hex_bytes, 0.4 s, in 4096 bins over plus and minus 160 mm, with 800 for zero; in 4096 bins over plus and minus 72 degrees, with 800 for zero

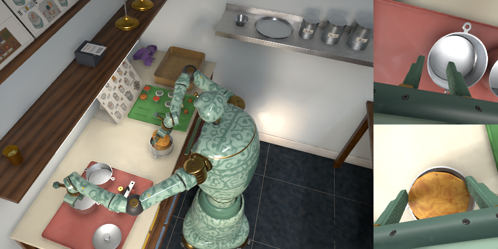R -120 1452 1178, -42 89 16, 35 0 94, 101. L -501 1436 736, -22 97 7, 35 1 94, 40. Base. Camera 1556, 3 75 66, 100 -4 0

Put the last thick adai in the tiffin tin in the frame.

7D68098458008008001EF800800800800800800A3C800800800
